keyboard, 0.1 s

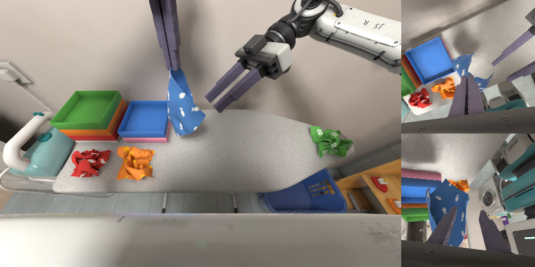R 37 231 262, -72 55 -42, 31 -28 -91, 49. L -60 152 298, 0 100 0, 97 -1 -26, 2. Base. Head 0 55. Camera 1344, 0 82 57, 100 0 0

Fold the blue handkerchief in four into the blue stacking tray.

R> a7 f5 s3 x4 L> z3
